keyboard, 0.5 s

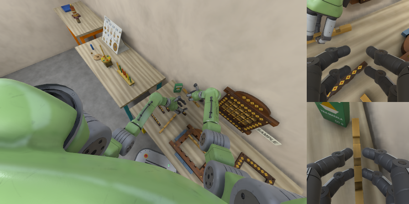R 307 775 500, -20 83 52, 87 -9 48, 13, tips 18 -14 147, 18 15 147, -18 12 145, -18 -12 146. L 218 730 367, 82 58 7, 8 0 -100, 23, tips 18 20 147, 18 -19 146, -18 -19 147, -18 19 147. Base. Camera 836, 0 87 49, 100 0 0

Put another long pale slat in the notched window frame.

R> d19 r39 s86 k2 q2 j3 x1 L> x1
